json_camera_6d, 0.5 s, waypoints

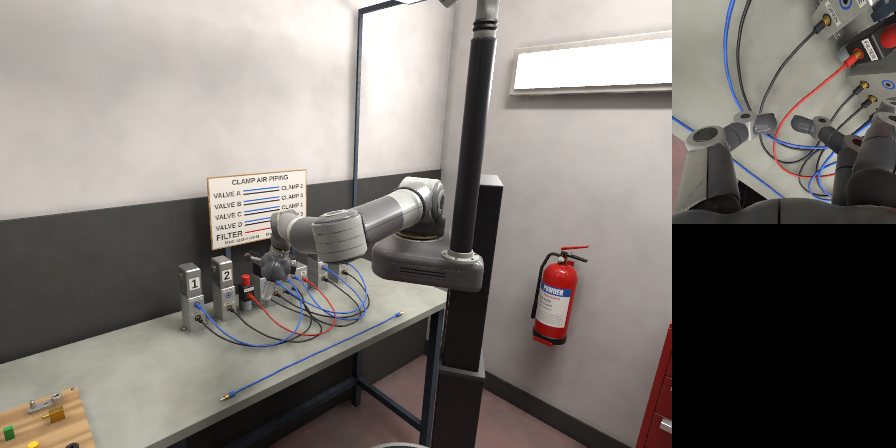R -225 247 1280, -27 88 40, 7 -39 92, 17, tips 0 -21 158, 30 123 159, 0 19 160, -30 123 158. Base. Camera 720, 2 -96 -27
{"arm": {"position": [-0.225, 0.247, 1.280], "rotation": [-0.961, -0.273, -0.041, 0.073, -0.394, 0.916], "gripper": 0.017, "thumb": [0.000, -0.021, 0.158], "index": [0.030, 0.123, 0.159], "middle": [0.000, 0.019, 0.160], "ring": [-0.030, 0.123, 0.158]}, "base": [0.000, 0.000, 0.000]}

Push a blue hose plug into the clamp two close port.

{"arm": {"position": [-0.259, 0.313, 1.123], "rotation": [-0.801, -0.310, -0.512, -0.396, -0.368, 0.842], "gripper": 0.018, "thumb": [0.000, -0.022, 0.158], "index": [0.030, 0.125, 0.157], "middle": [0.000, 0.019, 0.160], "ring": [-0.030, 0.125, 0.157]}, "base": [0.000, 0.000, 0.000]}
